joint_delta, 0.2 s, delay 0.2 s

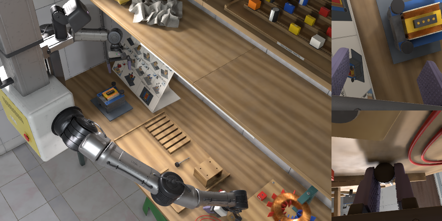R joints 40 60 -57 37 107 -98 31, 379 -621 23, -27 57 -77, -90 -43 0, 23. L joints 68 42 -75 89 98 -83 -75, 538 194 179, -20 -37 -91, -88 47 0, 94. Torso joints 387. Base. Camera -344 -1048 1544, 47 47 -74, 73 -68 3

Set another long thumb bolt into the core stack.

R489529510559512503533478 L508514492537476497528500 B500500500
